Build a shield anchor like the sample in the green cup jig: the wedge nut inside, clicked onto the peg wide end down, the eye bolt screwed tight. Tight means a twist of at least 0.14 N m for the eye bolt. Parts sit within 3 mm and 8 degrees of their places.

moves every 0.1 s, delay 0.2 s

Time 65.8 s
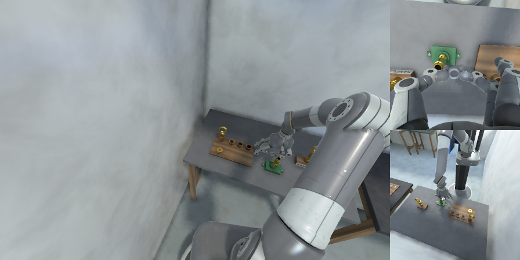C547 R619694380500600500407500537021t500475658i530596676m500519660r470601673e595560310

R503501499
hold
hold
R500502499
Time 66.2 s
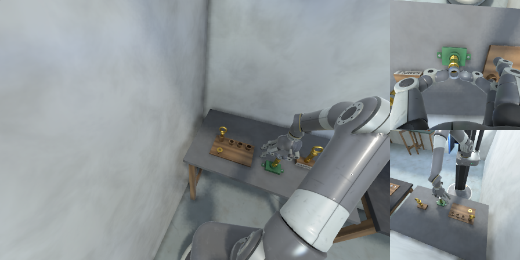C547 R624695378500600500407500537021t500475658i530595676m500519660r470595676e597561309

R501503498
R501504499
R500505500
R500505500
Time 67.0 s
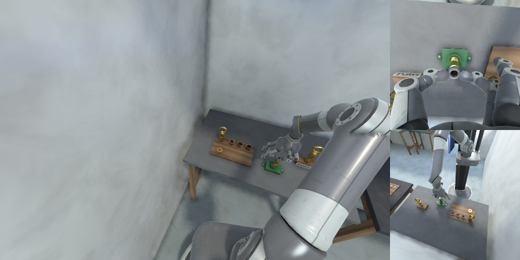C547 R624699378500600500407500537021t500475658i530595676m500519660r470595676e597563310

R500501500
hold
hold
R500499500t500503499m500495498
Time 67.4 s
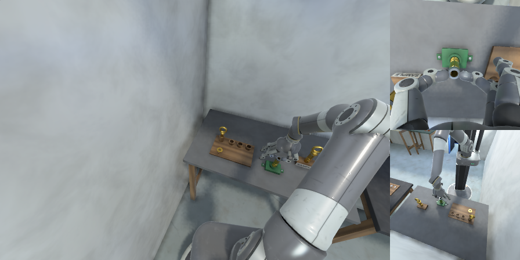C547 R624699378500600500407500537021t500475658i530595676m500519660r470595676e598563310

Rt500501499m500498499
Rt500499500m500501500
Rt500498500m500502500
Rt500496500m500504500
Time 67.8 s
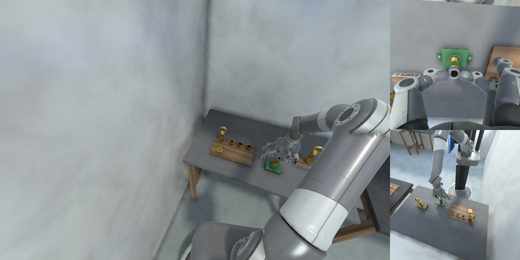C547 R624699378500600500407500537021t500475658i530595676m500519660r470595676e597563310

Rt500490500i500514493m500512500r500513493
Ri500520489m500511500r500520489
Rt500494500i500519488r500520488
R499495500t500498500i500514490r500515489
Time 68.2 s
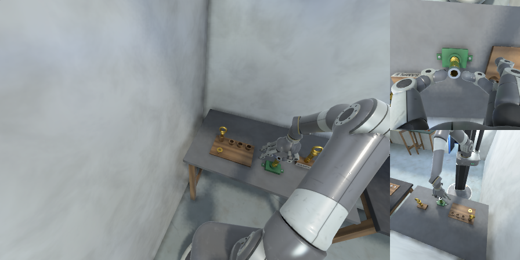C547 R624699378500600500407500537038t500467658i530606671m500529660r470606670e597563310

R499485500t500498500i500511491m500503500r500511492
R491480503i500508494r500507494
R474484510i500505496r500504496
R460493516r500502498
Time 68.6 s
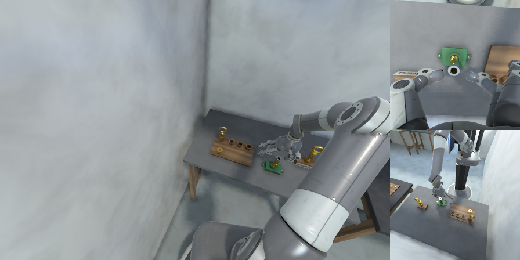C547 R622694379500600501407500537045t500465658i530622659m500533660r470622659e595560309

R455502519
R454508518
R455509517
R455509517
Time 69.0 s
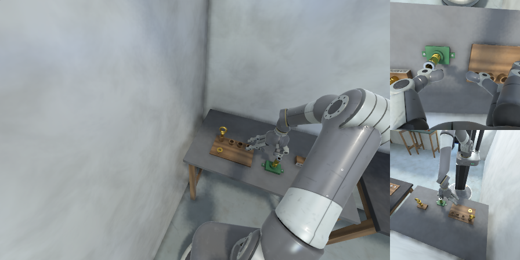C547 R604694386500600500407500537046t500464658i530625657m500534661r470624657e587559314

R454509518
R454508518
R455508518
R455509517
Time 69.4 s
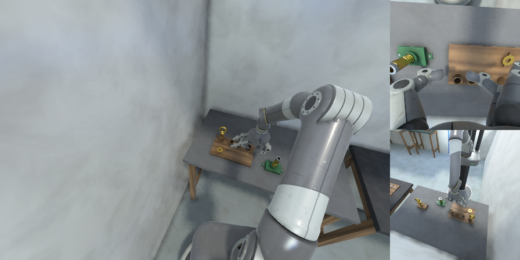C547 R583698394500600500407500537046t500464658i530625657m500534661r470624657e578561322

R455509517
R455509518
R455509517
R455509518
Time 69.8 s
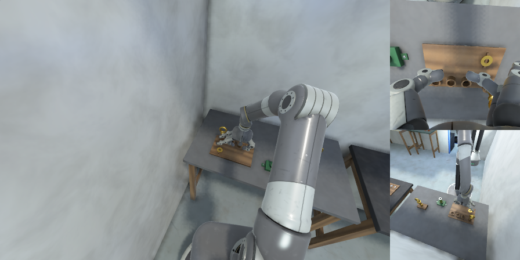C547 R563702401500600500407501537046t500464658i530625657m500534661r470624657e568565329

R456512517
R464514514
R479517508
R491514503
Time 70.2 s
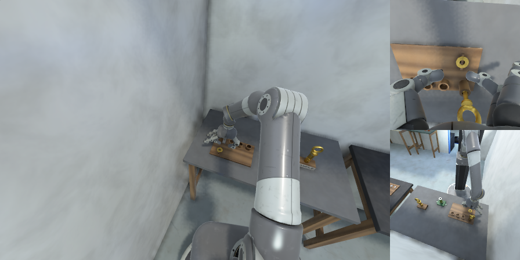C547 R544707408501600500407501537046t500464658i530625657m500534661r470624657e558572336

R498507501
R500501500
hold
hold
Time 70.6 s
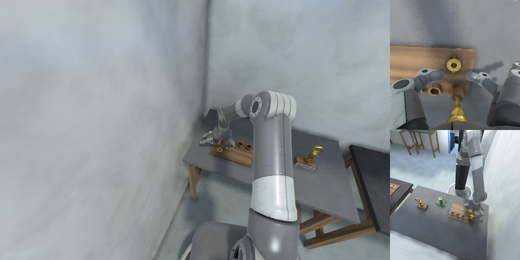C547 R542711409500600500407500537046t500464658i530625657m500534661r470624657e557575338

R501510500
R501521500
R501525499
R500522500
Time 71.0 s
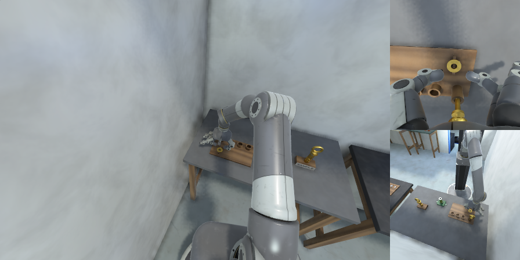C547 R542715409500600500407500537046t500464658i530625657m500534661r470624657e557578340

R500512500
R500503500
hold
hold
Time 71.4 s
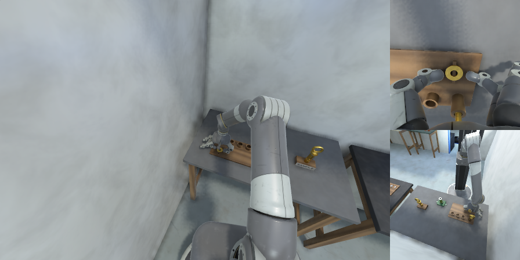C547 R542721409500600500407500537046t500464658i530625657m500534661r470624657e556582341

Rt500503500m500497500
Rm500496500
Rt500503500m500495500
Rt500506500m500495500
Rm500495500
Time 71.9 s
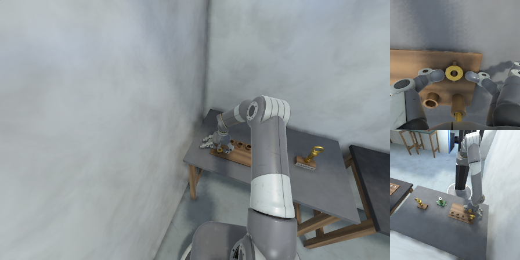C547 R542721409500600500407500537042t500466658i530625657m500531660r470624657e556582341

Rt500505500m500495500
Rm500495500
Rt500499499m500499499
Rt500500499i500499501m500496498r500498502
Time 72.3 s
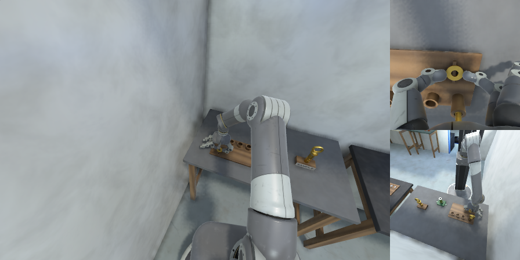C547 R542721409500600500407500537032t500471658i530625657m500526660r470624657e556582341

Rt500502498i500494505m500494497r500494505
R500499500i500491508r500493506
R500493500t500504499m500494498r500492506
R503486499i500492506r500492506
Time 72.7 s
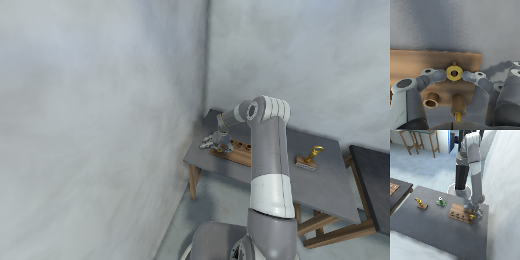C547 R542721409500600500407500537032t500470658i530621660m500525660r470621660e556582341

R514479494500501500500i500492506r500492506
R527474489499503500500i500492505r500492505
R538473486499507501500t500504498i500494504r500492505
R544475483500510501500r500492505
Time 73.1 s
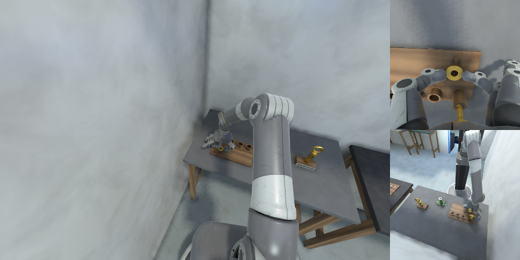C547 R547714407501600500408500538032t500470658i530611668m500525660r470611667e560574337

R546477482500512500500i500495503r500492505
R546477482499513500500i500496502r500492504
R546477482499513500500r500493503
R547477482499513500500i500497501r500495502
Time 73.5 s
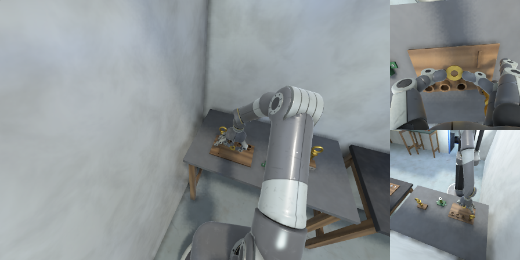C547 R566703400500600501415500552032t500470658i530605672m500525660r470601673e569564328

R546477482499513500500i500496502r500497502
R546477482499513500500
R546477482500513500500i500496502
R546476483500513500500
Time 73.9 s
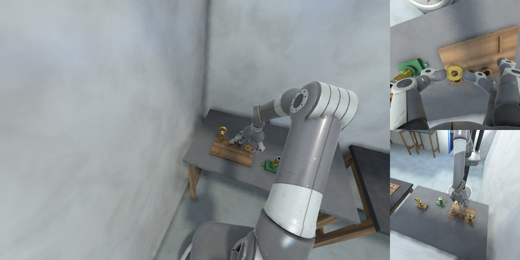C547 R586693393500600500427500568032t500470658i530600674m500525660r470596676e576557319

R546476483499513500500
R547478483499513500500i500498501
R547484482499513500500
R545493482500513500500
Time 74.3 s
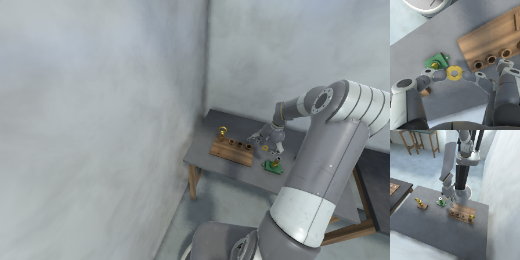C547 R607682385500600500442500582032t500470658i530597676m500525660r470595677e582552310

R531517488500511500500
R516539494499508500500
R506541499499505499500
R501530500
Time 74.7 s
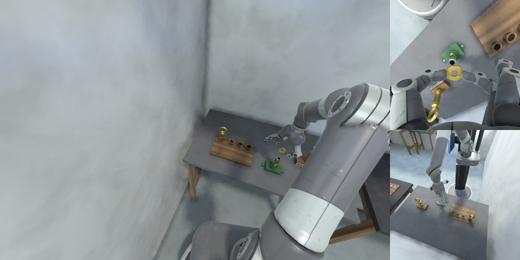C547 R623685379499600500458500591032t500470658i530596676m500525660r470595677e588557311

R499514499
R499504499
R499500500501500500500
hold
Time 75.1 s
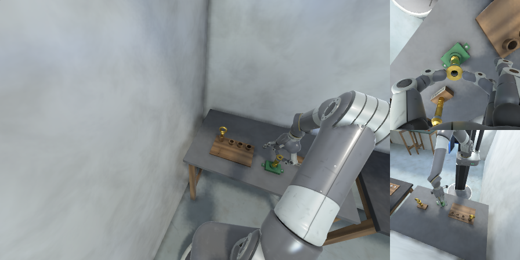C547 R624696378500600499461501592032t500470658i530596676m500525660r470595677e590561314

hold
R500502501
R499505501
R499506500
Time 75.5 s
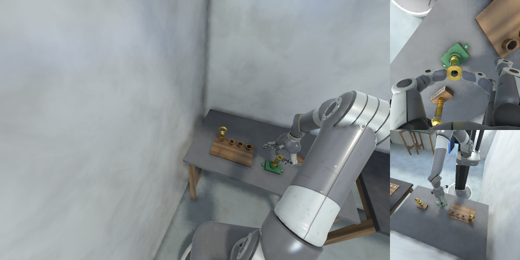C547 R624696378500600500461500592032t500470658i530596676m500525660r470595677e590561314

R499504500
hold
R500500500
hold
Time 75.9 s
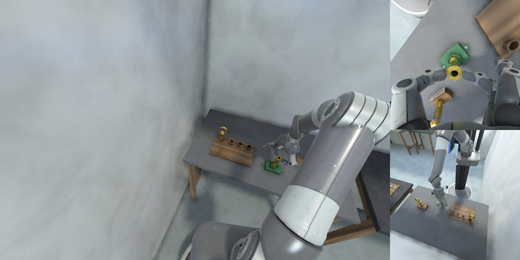C547 R624698379500600500461500592032t500470658i530596676m500525660r470595677e590561314

hold
R500501500t500502499m500497499
Rt500501500m500499500
Rt500498500m500502500
R500500500t500497500m500503500
Rt500495500i500502499m500506500r500502499
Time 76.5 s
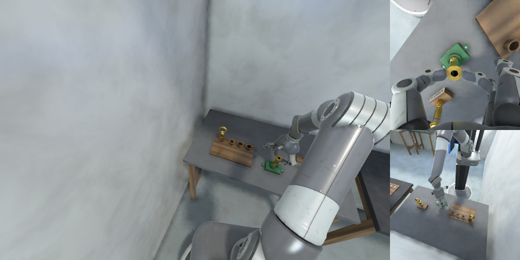C547 R624698378500600500461500592032t500470658i530596676m500525660r470595677e591562314

Ri500515492m500506500r500516491
Ri500517490r500521488
Ri500516490r500520487
Ri500512491r500513490
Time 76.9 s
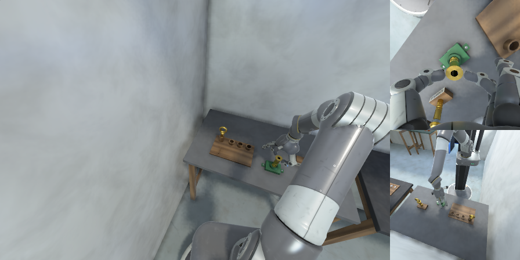C547 R624698379500600500461500592042t500466658i530605672m500531661r470604672e591562314

R497496502i500511491r500505496
R492489506i500505496
R482485513500502500500i500505496r500505496
R468487523500506500500i500505496r500505496
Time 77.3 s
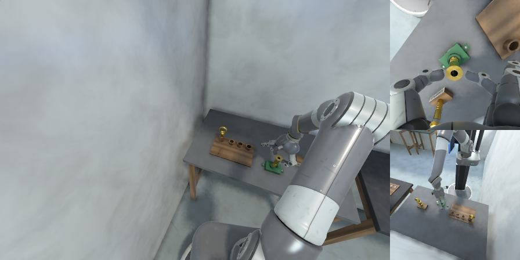C547 R623697379500600500461500592044t500465658i530618663m500532661r470618663e589561314

R459490530500510500500i500504496r500505496e479498512
R456493532500514500500
R457494531501515500500
R456494532501515500500
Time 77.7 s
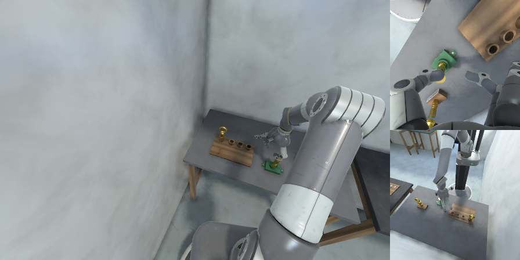C547 R609692390500600500472499596044t500465658i530623658m500532661r470623659e580560319

R456494532501515500500
R456494532501515500500
R457494531501515500500
R456495531501515500500
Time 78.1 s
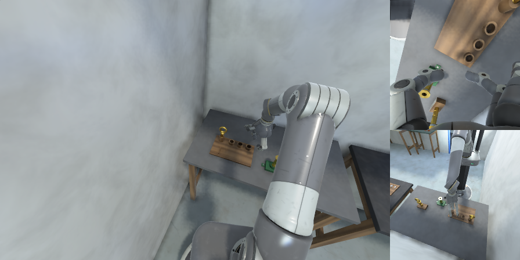C547 R589689404500600502496498600044t500465658i530625657m500532661r470625657e568562326

R456494532501515500500
R456494532501515500500
R457494532501514500500
R457495531501512500500
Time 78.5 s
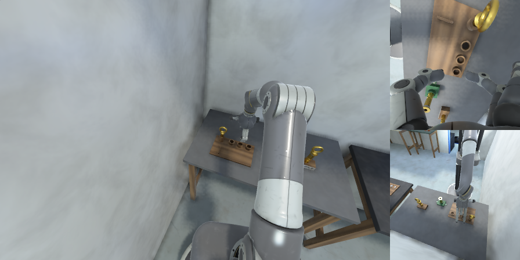C547 R569686418500600502520498598044t500465658i530625657m500532661r470625657e555567333

R462495528501510500500
R471496522
R482497514501501500500
R492499506
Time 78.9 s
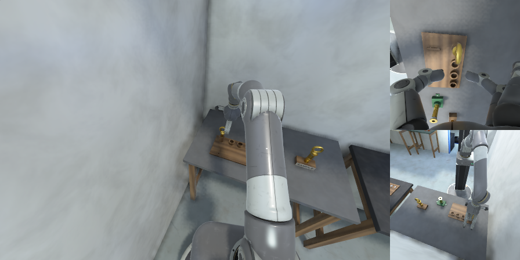C547 R551684430501600503537497593044t500465658i530625657m500532661r470625657e546575339

hold
hold
hold
R501508500
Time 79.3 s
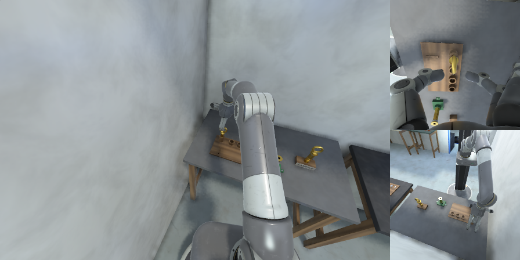C547 R548684433501600503537497593044t500465658i530625657m500532661r470625657e544576340

R501517500
R500528500
R500534501
R500535500
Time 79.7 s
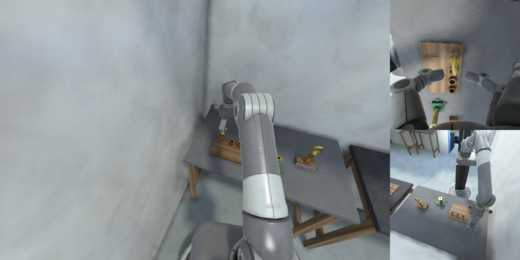C547 R548689433501600503537497593044t500465658i530625657m500532661r470625657e545580341

R500530500
R500522500
R500514500
R500507500
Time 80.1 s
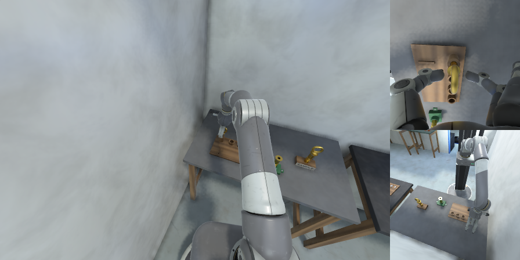C547 R548703433501600503537497593044t500465658i530625657m500532661r470625657e545587345

hold
hold
R500499500
Rt500506500m500495500
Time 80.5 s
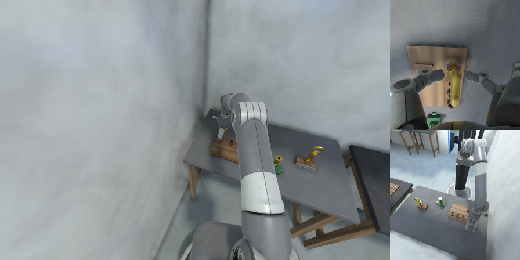C547 R548706433501600503537497593044t500465658i530625657m500532661r470625657e545588345

Rt500507500
Rm500494500
Rt500504500m500494500
Rt500503500m500494500
Rm500494500
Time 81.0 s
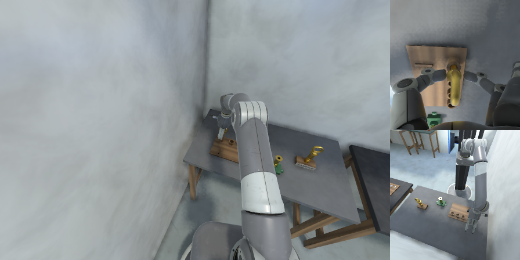C547 R548706433501600503537496593032t500471658i530625657m500527660r470625657e545588345

Rt500500499m500497498
Rt500503497i500495505m500492495r500496504
Rt500507496i500493506m500488493r500493506
Rt500508496i500493506m500487494r500493506
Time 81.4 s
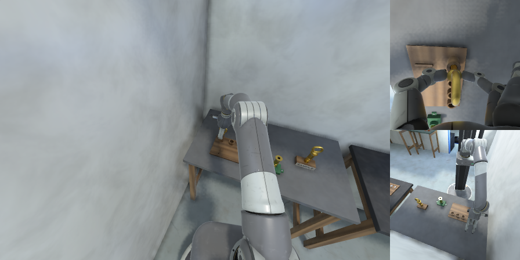C547 R548706433501600503537496593029t500471658i530625657m500523660r470625657e545588345

R500497500t500509496i500492506m500486494r500492506
R500490500i500492506r500492506
R500480500t500510496i500492506r500492506
R501466499i500492505r500492505
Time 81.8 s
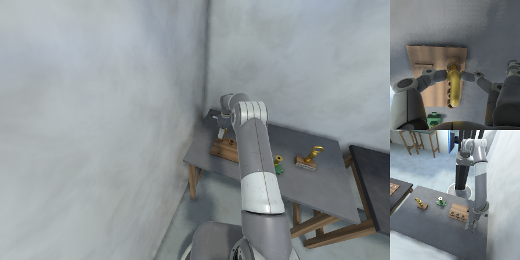C547 R548706433501600503537497593026t500472657i530615665m500522659r470615665e545587344

R505456496500498500500i500492505r500492505
R517462487500492500500t500509496i500493504
R531474477499486500500i500493504r500494503
R539485472499479500500
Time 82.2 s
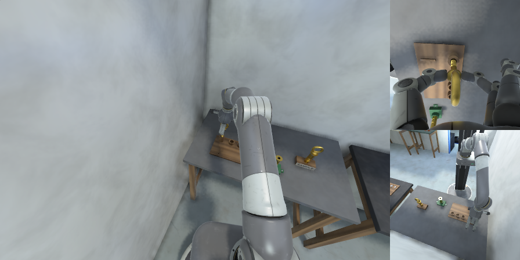C547 R550691432501600504534496594026t500473657i530606671m500522660r470606671e547576339

R541489470499474500500i500496502r500495502
R541491469499472500500i500497501r500495502
R541491470500472500500
R541492470500472500500i500497501r500496502
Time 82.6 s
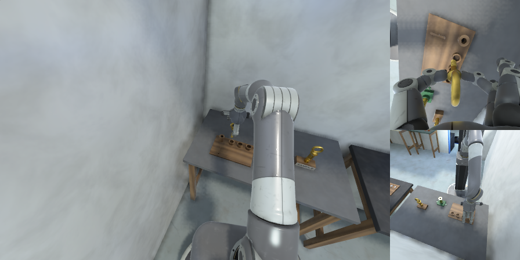C547 R567684420500600504500496600026t500473658i530599675m500522660r470599674e559564331

R541491470499472500500i500497501
R541491470499472500500
R541491470499472500500
R541491470499472500500
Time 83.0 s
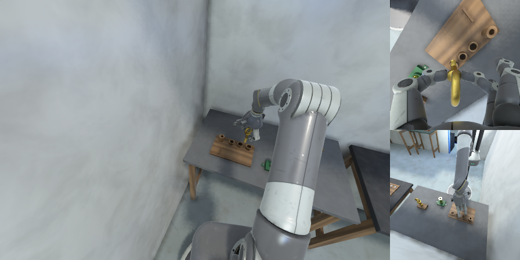C547 R585681406499600504457496590026t500473658i530596676m500522660r470595676e572557321

R541491470499471500500
R541492470500471500500
R541492470500473500500
R541492470499477500500
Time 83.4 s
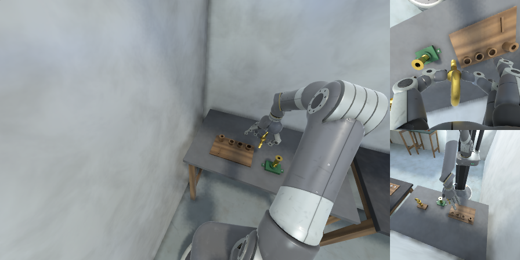C547 R603677393497600503422496562026t500473658i530595676m500522660r470594677e583554311

R538492472499482500500
R528499479500490500500
R517504486500497500500
R507504494
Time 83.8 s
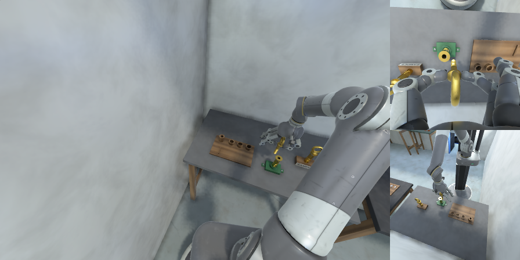C547 R619675382497600501407496536026t500473658i530595676m500522660r470594677e590552304

R502501499
hold
hold
R500501499
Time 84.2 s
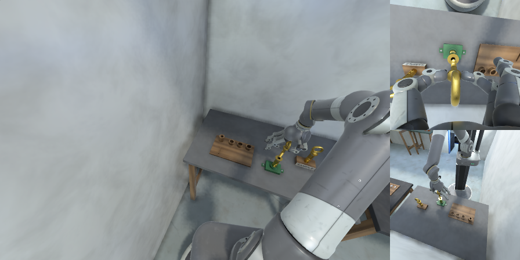C547 R624676378496600501406496533026t500473658i530595676m500522660r470594677e592553302

R500504499
R500506499
R500506500
R499506500
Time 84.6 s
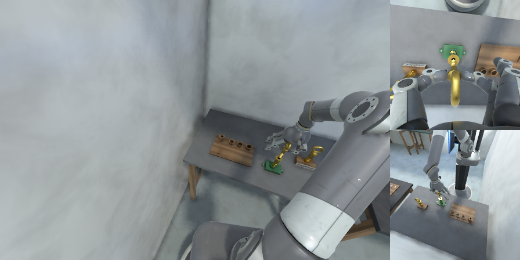C547 R624678378496600501406496534026t500473658i530595676m500522660r470594677e593553303

R499507500
R500508500
R500510499
R500514499
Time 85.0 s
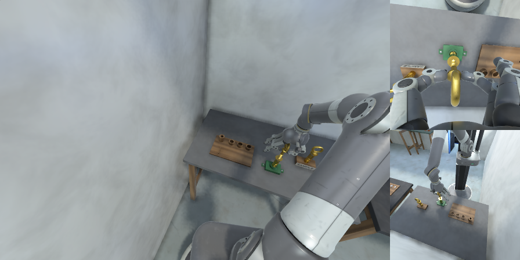C547 R624682378496600501406496534026t500473658i530595676m500522660r470594677e594555304

R500517500
R500520500
R500521500
R500518499
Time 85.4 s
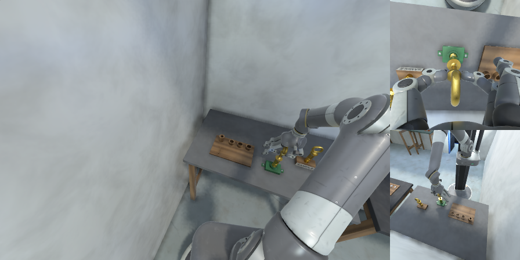C547 R624690378496600501406496534026t500473658i530595676m500522660r470594677e596559306

R500513499
R500509500
R500505500
R500501500
